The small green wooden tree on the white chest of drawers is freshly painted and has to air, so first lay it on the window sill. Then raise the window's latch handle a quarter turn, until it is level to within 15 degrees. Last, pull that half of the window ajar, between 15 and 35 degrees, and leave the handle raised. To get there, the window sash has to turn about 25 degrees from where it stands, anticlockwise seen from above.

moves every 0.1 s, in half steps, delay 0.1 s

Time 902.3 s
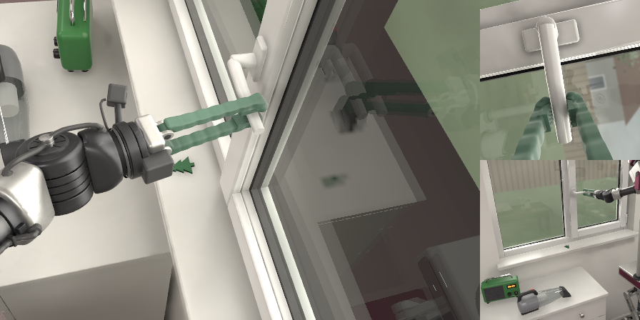C556 R533631356588503548502400503012e427614247

R486470487498498494500
R472470483498494494500
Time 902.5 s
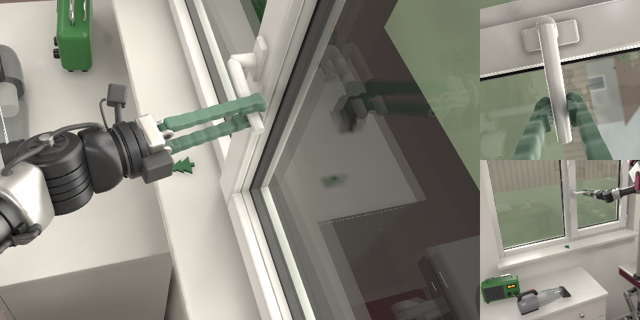C556 R533631356588503548502400503012e427614247

R455470474500490494500e503502482
R440470467500486494500
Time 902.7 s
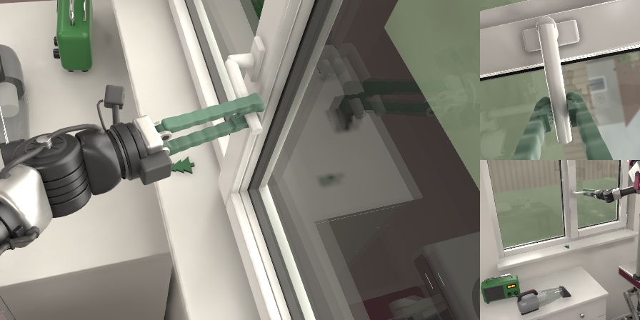C556 R532631355587503548502400503012e426614245

R430470462500482494500
R425470457500482494500
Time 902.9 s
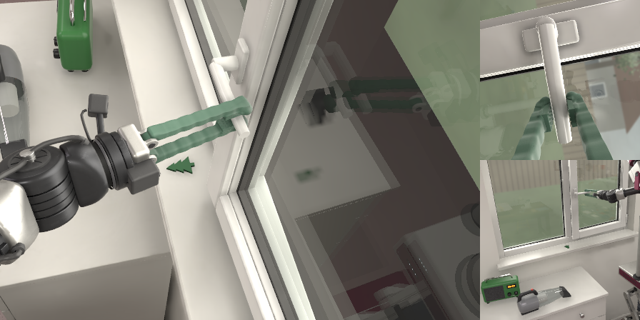C556 R526631353584503554501400503012e425615238

R421472452500480494500
R423472450501480496500
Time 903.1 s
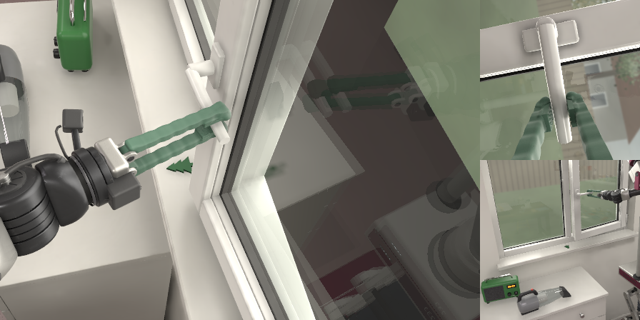C556 R518631349580502560500400503012e422617230

R424474445501480496500e492524431
R427476444501480496500e499528432
